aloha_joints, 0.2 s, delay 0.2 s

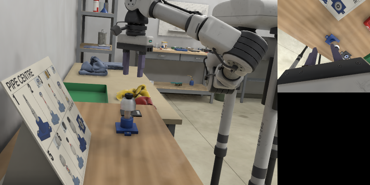R joints -78 109 62 114 -120 -106 85, 600 103 234, -1 0 -100, 77 -64 -1, 44. Torso joints 609. Base. Camera 728 1038 386, -16 -96 -23, -99 14 8
[-1.366, 1.899, 1.080, 1.991, -2.097, -1.856, 1.480, 0.40, 0.609, 0.000, 0.000, 0.000]

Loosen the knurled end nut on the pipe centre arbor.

[-1.175, 1.889, 1.084, 1.979, -2.084, -1.857, 2.123, 0.40, 0.610, 0.000, 0.000, 0.000]
